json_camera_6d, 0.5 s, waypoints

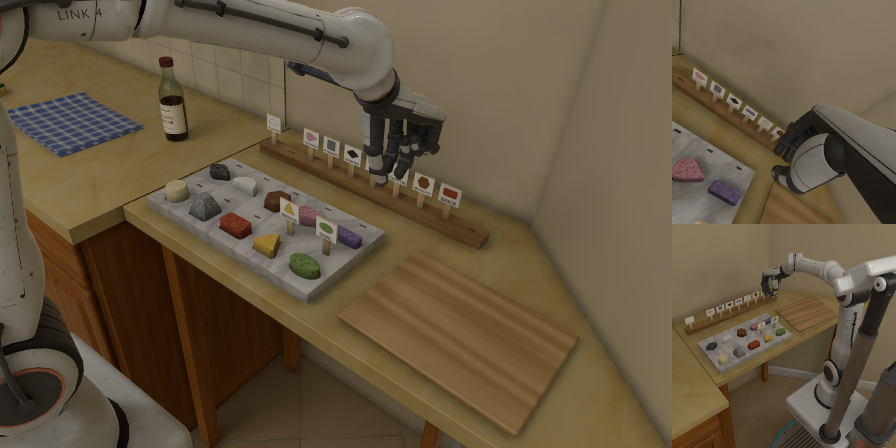R 91 -93 879, 1 78 63, 62 -50 61, 16, tips 21 48 177, 34 85 178, 9 85 178, -14 57 94, -30 56 84. Base. Camera 604, 4 -81 -58
{"arm": {"position": [0.091, -0.093, 0.879], "rotation": [-0.787, -0.384, 0.483, 0.617, -0.498, 0.609], "gripper": 0.016, "thumb": [0.021, 0.048, 0.177], "index": [0.034, 0.085, 0.178], "middle": [0.009, 0.085, 0.178], "ring": [-0.014, 0.057, 0.094], "little": [-0.030, 0.056, 0.084]}, "base": [0.000, 0.000, 0.000]}

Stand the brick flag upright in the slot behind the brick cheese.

{"arm": {"position": [0.213, -0.111, 0.947], "rotation": [-0.784, -0.388, 0.485, 0.621, -0.486, 0.615], "gripper": 0.016, "thumb": [0.021, 0.048, 0.177], "index": [0.034, 0.085, 0.178], "middle": [0.009, 0.085, 0.178], "ring": [-0.014, 0.057, 0.094], "little": [-0.030, 0.056, 0.084]}, "base": [0.000, 0.000, 0.000]}
